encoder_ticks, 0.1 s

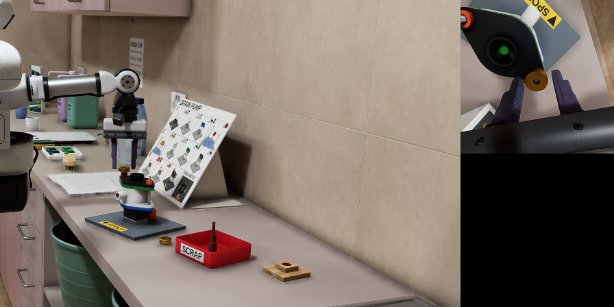R joints -91 111 77 103 66 97 94, 620 266 1069, 1 0 -100, -94 35 -1, 38. Torso joints 614. Base. Camera -60 -1390 1434, 51 84 -18, 86 -51 6
1011,3316,2922,3221,2802,3149,3120,38,614,0,0,2048

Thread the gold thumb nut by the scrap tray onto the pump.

1007,3319,2922,3223,2798,3144,2831,38,615,0,0,2048
